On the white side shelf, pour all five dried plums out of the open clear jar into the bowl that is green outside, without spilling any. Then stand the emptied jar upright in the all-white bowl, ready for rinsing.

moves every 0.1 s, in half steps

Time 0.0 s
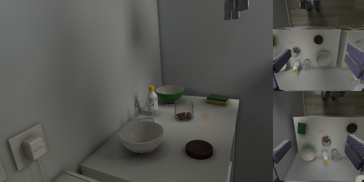C518 R588504447500600500452500412120e646479461 L560499379500600500452500412120e567474321

R500500500500500500490
R479520497507478503500
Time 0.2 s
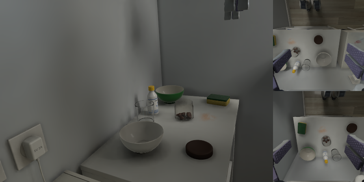C518 R588504447500600500453500412120e646479461 L560499379500600500452500412120e567474321

R448552493517444508500
R423578490528416510500
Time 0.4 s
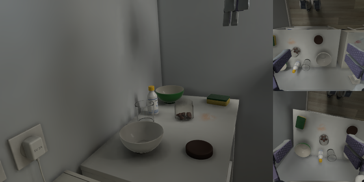C518 R582510446496600507473505404112e644480462 L560499379500600500452500412120e567474321

R415588490533402510500e458528513
R419588488538400507500e456528509
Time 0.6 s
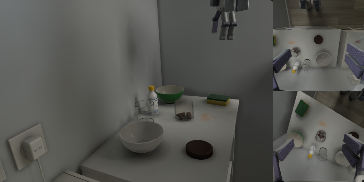C518 R574519445490598516506517402110e639482462 L560499379500600500452500412120e567474321

R423588488540402503500e456528505
R429586489544404498500e457524499
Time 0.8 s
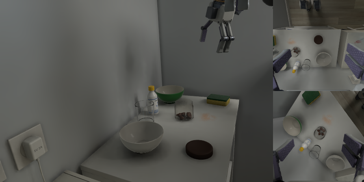C518 R568526445485596523530527408110e635485463 L560499379500600500452500412120e567474321

R434584490548406493500e455524496
R440584491552406488500e454524491
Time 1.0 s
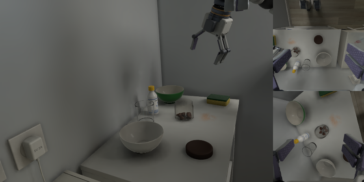C518 R562534444479592532556539427110e630487462 L560498379500600500452500412120e567474321

R444586493554408484500e454524487
R450586496558412479500e454522484
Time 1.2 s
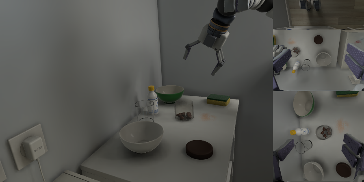C518 R555544443471585543581546464110e625490461 L560499379500600500452500412120e566474321

R457584499560416476500e454520480
R464584504564420471500e453520475
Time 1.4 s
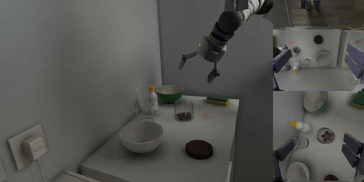C518 R552550443466580550589544490110e621492459 L560498379500600500452500412120e567474321

R471584507567424467500e453522471
R476582511570428465500e451522465
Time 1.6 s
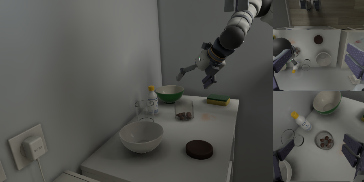C518 R548561444459570559591529529110e616494456 L560499379500600500452500412120e567474321

R485582514571432462500e449526457
R491562513554450470500e461520465
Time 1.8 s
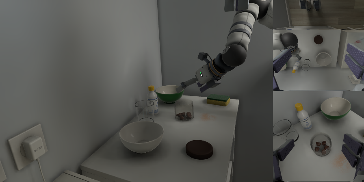C518 R547569445454561565585507553110e611496452 L560499379500600500452500412120e567474321

R497534507530474483500e479512482
hold
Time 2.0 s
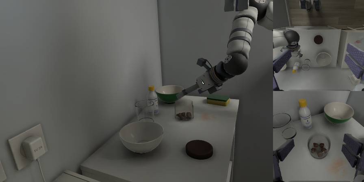C518 R546571446452558566581500559110e608497450 L560498379500600500452500412120e567474321

hold
hold
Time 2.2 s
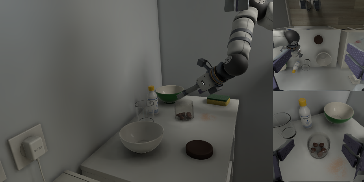C518 R546571446452558566581500559110e608498450 L560499379500600500452500412120e567474321

R493538514500490500500
R487576528500482500500
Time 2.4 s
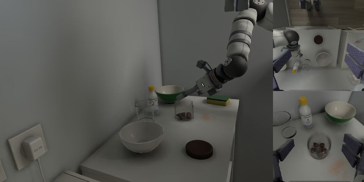C518 R546575447450558565579500562110e608499450 L560499379500600500452500412120e567474321

R482592535500482500500e487556528
R480576532498488501500e490550525
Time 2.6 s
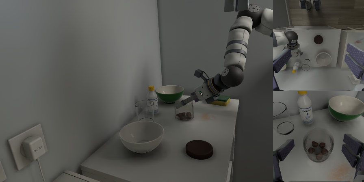C518 R544582450447558562576500565110e607504453 L560499379500600500452500412120e567474321

R482556524e488540515
R485538517501498502462e491528504
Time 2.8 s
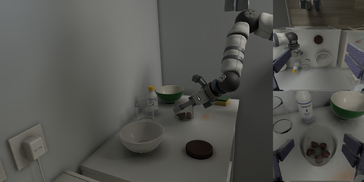C518 R542589453445558561574500567110e606508455 L560498379500600500452500412120e567474321

R492524510e493522504
R494510506e498506501
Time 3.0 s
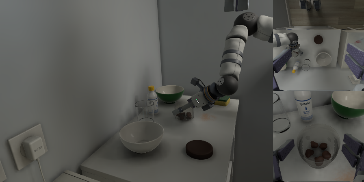C518 R541591454445557561574500567110e605510455 L560499379500600500452500412120e567474321

Re500500500
hold
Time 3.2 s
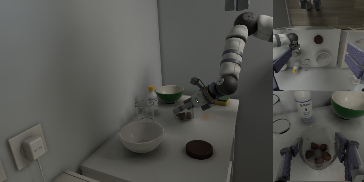C518 R541590454445557561574500567077e605510455 L560498379500600500452500412120e567474321

R502506499499500498500
hold
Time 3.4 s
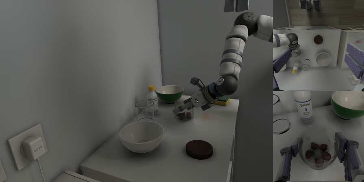C518 R541590454445557561574500567077e605510455 L560499379500600500452500412120e566474321

R502506499499500498495
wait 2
R501476502
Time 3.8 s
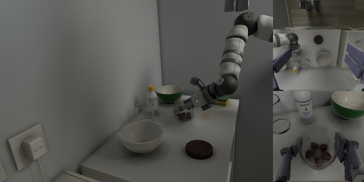C518 R541590454445557561574500567077e605510455 L560499379500600500452500412120e566474321

R502446506
R497412525504498500500e539442513
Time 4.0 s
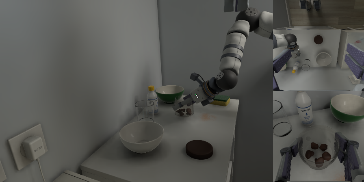C518 R541584455445558561574500567077e607507455 L560499379500600500452500412120e567474321

R496404543512498500500e543446515
R492414569528496496500e535458511
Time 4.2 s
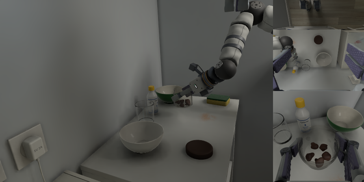C518 R540574460445555563573496568077e611501457 L560499379500600500452500412120e567474321

R489432590543492494500
R489454605552490488500
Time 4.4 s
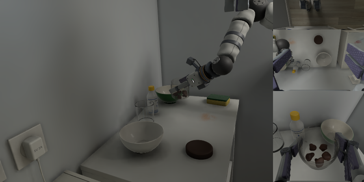C518 R539569469444546569571483569077e614498457 L560499379500600500452500412120e567474321

R489468612554492484500
R489482616554494480500e491514501
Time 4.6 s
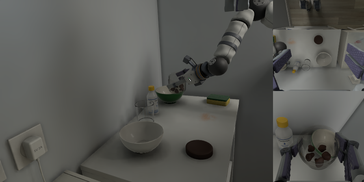C518 R538566480445536575567467566077e614497457 L560499379500600500452500412120e567474321

R488492619553496478500e485524503
R487500617551496476500e479536504
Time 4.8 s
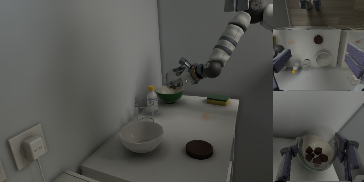C518 R537565492446527580563451560077e613499457 L560499379500600500452500412120e567474321

R488500615550498475500e474540500
R488502607549500473500e472548501
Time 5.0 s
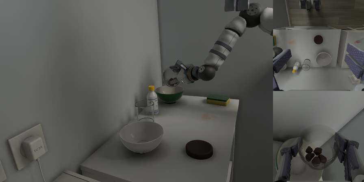C518 R536565503448518583558436551077e611503458 L560498379500600500452500412120e567474321

R491502596543502475500e472548501
R493502559528502484500
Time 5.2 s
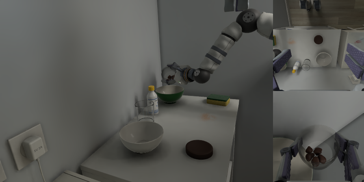C518 R535565513450511586553425540077e608507458 L560499379500600500452500412120e567474321

R498500523
R501502502503500498500
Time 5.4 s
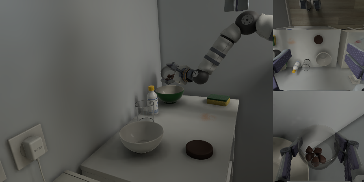C518 R535565514450509586552424538077e607509458 L560499379500600500452500412120e567474321

hold
hold
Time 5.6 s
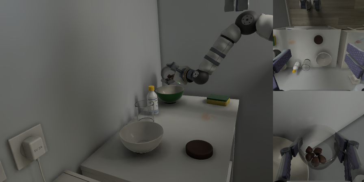C518 R535566514450509586552423538077e607509457 L560499379500600500452500412120e567474321

R499500498519496466500
R499500498539492432500e481490467
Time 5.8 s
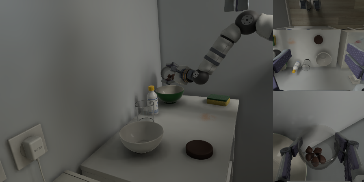C518 R535566514450509586547419536077e607509456 L560499379500600500452500412120e567474321

R499498498551492413500
R500500500550492415500
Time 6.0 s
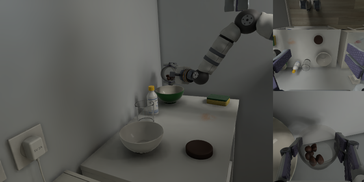C518 R534566514450509586512402517077e604508452 L560499379500600500452500412120e567474321

R500500500546492420500e476498459
R500500500543494427500
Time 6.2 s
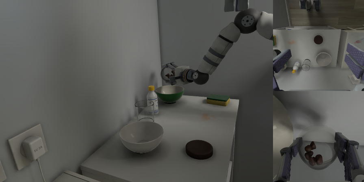C518 R535566514449509586485401501077e602507448 L560499379500600500452500412120e567474321

R500500500539494432500
R500500500537494436500
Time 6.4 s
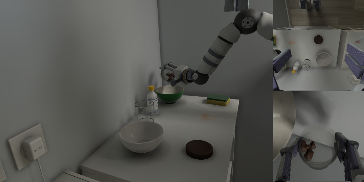C518 R534566514449509586464408488077e600507444 L560499379500600500452500412120e567474321

R502498499535494440500e487502468
R502500499535494440500
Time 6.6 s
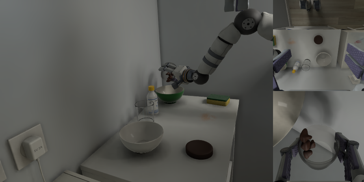C518 R535566514449509586446419477077e598508441 L560499379500600500452500412120e567474321

R499500498533494441500
R500500500534496442500e487508473
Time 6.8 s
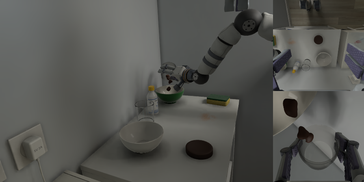C518 R534566514449509586432435467077e597508437 L560499379500600500452500412120e567474321

R500500500534496445500
R500500500530496450500
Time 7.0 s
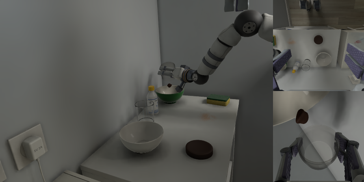C518 R535566514450509586422453459077e596509435 L560499379500600500452500412120e567474321

R500500500519496466500
hold
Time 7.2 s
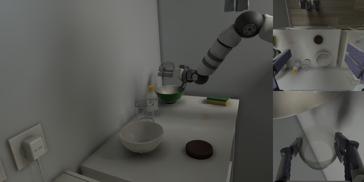C518 R534566514450509586418464456077e595510433 L560499379500600500452500412120e567474321

hold
R500500500
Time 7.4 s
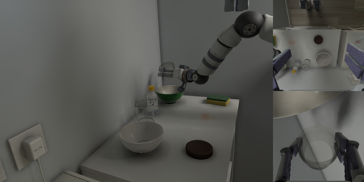C518 R535566514450509586418464456077e595510432 L560499379500600500452500412120e567474321

hold
hold
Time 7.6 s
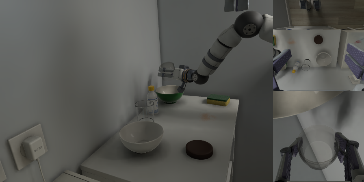C518 R535566514450509586418464456077e595510432 L560499379500600500452500412120e567474321

R504490483484506527500
R506480468468512554500e515464497
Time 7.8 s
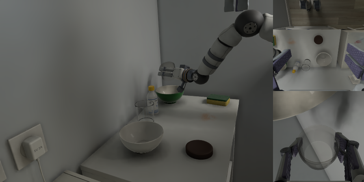C518 R535565513450509586420458458077e595509432 L560499379500600500452500412120e567474321

R505474452456512569500e521452499
R502476444452510569500e525448503
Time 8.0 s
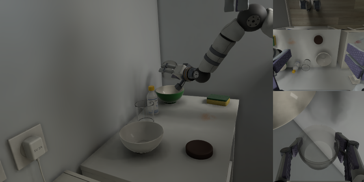C518 R535562507452511587434430472077e597504432 L560499379500600500452500412120e566474321

R496478431447506570500e528446503
R492480422444504569500e531448504
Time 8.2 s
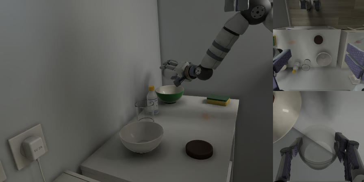C518 R535560500451515586452413487077e600499432 L560499379500600500452500412120e567474321

R487484409441500567500e534448504
R482488398437498564500e536452508
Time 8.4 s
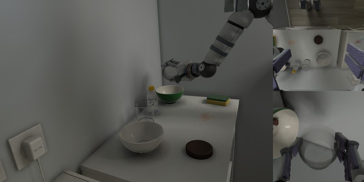C518 R534559491447521582472404506077e603494433 L560499379500600500452500412120e566474321

R476488389433496559500e536456512
R472494382432496553500e534466519
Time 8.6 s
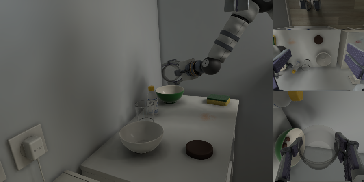C518 R532558483443526578487403522077e606490433 L560499379500600500452500412120e566474321

R468496383432494546500e527476520
R464500381432492542500e523484525
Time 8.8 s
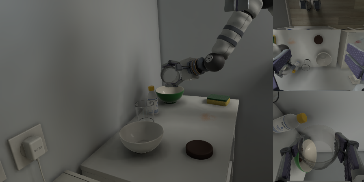C518 R529558469436534568504412548077e609487435 L560499379500600500452500412120e567474321

R461502380432490534500e516494525
R461504380433490529500e510502527
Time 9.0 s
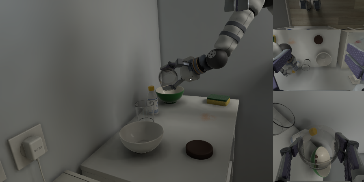C518 R525558457430541558512426566077e611486437 L560499379500600500452500412120e567474321

R458508382436490522500e501510523
R455510382438488518500e494518520
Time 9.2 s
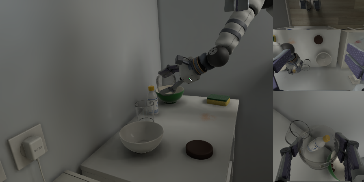C518 R522558449426546550514439578077e611487439 L560499379500600500452500412120e567474321

R452512384440488514500e487524518
R451516387443488511500e479532511
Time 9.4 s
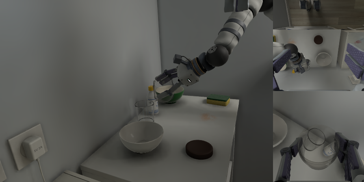C518 R516560435421551534514460591077e610489441 L560499379500600500452500412120e566474321

R448514389448488507500e473536503
R445518388451488505500e465544494
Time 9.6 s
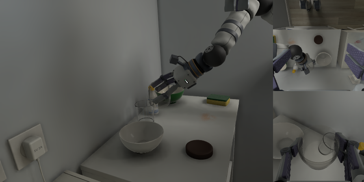C518 R512561426420554525512473596077e607492441 L560499379500600500452500412120e567474321

R442520395459490503500e461548484
R440520399465490501500
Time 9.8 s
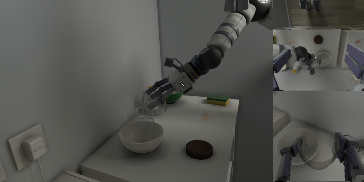C518 R505563414419557513508490599077e603497439 L560498379500600500452500412120e567474321

R443524411474490500500
R448522426482490502500
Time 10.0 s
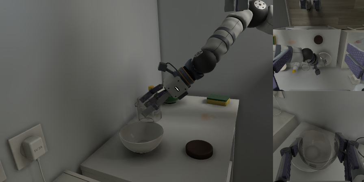C518 R500566406419558506505498600077e599501435 L560499379500600500452500412120e567474321

R466512455
R485504481497496502500
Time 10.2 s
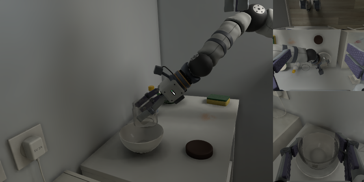C518 R497567402418558503504500600077e597505432 L560499379500600500452500412120e567474321

R497500495
hold
